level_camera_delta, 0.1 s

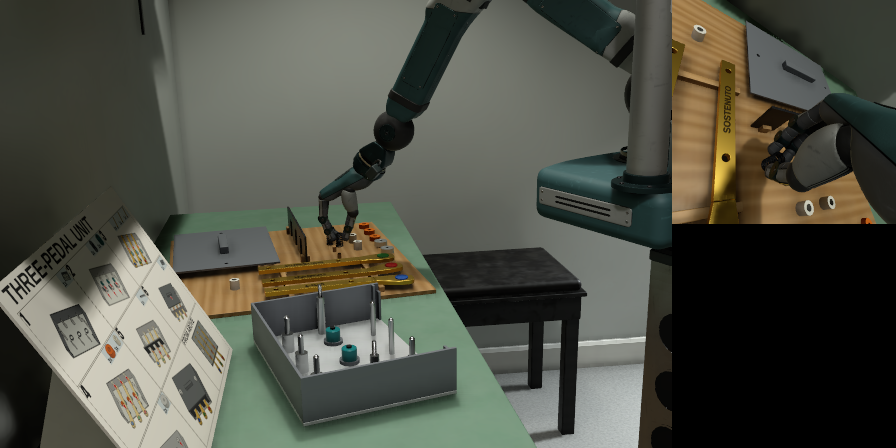R -11 414 1428, 0 100 0, -91 0 42, 7, tips 14 36 124, 24 59 125, 6 57 125. Base. Camera 1261, -1 27 96, 100 4 0

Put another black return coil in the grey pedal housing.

R507489445500490500493t502508498i499495499m500497499
